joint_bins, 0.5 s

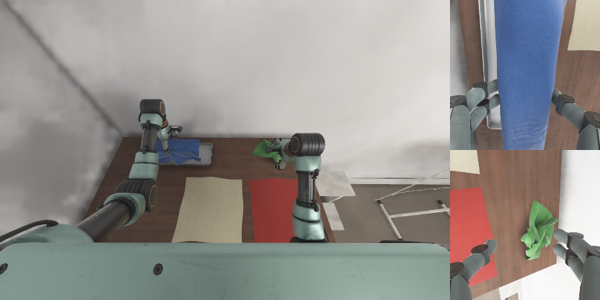R joints 4 1 123 4 -101 1, 503 -221 991, 42 5 -91, 91 0 42, 80, tips 0 -49 146, 12 48 147, -12 48 147. L joints 33 5 77 4 -109 -1, 589 279 944, 0 0 -100, -100 0 0, 65, tips 0 42 145, 12 -40 147, -12 -39 147. Torso joints 807. Base. Head 0 55. Camera 139 12 1558, 57 -1 -82, 0 -100 1

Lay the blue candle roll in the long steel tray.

128 128 128 128 128 128 161 128 128 128 128 128 128 128 128 128 146 122 98 121 141 128 101 128 128 128 128 128 128 128 128 128 128 128 128 128 128 128
